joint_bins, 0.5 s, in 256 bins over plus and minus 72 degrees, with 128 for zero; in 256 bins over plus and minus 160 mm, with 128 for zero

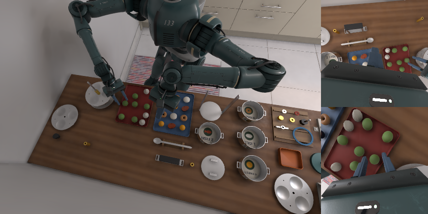R joints 100 24 -117 95 -77 36 -10, 489 12 62, 14 49 -86, 96 -27 0, 42. L joints 135 66 -119 125 -96 78 67, 449 291 244, 50 9 -86, 17 -99 0, 0. Torso joints 343. Base. Camera 568 455 833, -24 -29 -93, -67 74 -6

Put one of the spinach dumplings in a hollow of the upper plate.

124 125 123 126 124 121 130 98 128 128 128 128 128 128 128 0 128 128 128 128
